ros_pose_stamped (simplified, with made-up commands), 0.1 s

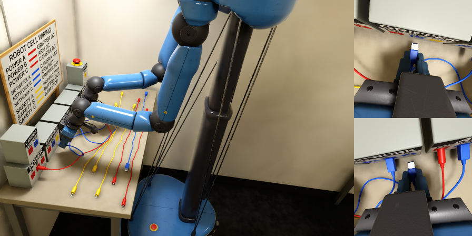R 531 -5 882, 40 1 -92, 0 -100 -1, 15. L 532 180 882, 40 -1 -92, 0 -100 1, 15. Base. Camera 123 1029 1711, -5 -81 -58, -99 -4 15
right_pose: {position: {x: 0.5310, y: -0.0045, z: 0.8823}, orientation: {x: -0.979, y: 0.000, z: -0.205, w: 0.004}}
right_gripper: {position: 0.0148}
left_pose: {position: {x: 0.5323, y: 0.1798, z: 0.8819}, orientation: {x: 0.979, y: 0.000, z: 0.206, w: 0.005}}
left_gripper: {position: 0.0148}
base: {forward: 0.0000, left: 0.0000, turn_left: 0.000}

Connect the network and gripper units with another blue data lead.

right_pose: {position: {x: 0.5332, y: -0.0046, z: 0.8810}, orientation: {x: -0.979, y: 0.001, z: -0.206, w: 0.004}}
right_gripper: {position: 0.0002}
left_pose: {position: {x: 0.5354, y: 0.1793, z: 0.8804}, orientation: {x: 0.978, y: 0.001, z: 0.207, w: 0.005}}
left_gripper: {position: 0.0003}
base: {forward: -0.0001, left: -0.0001, turn_left: 0.000}
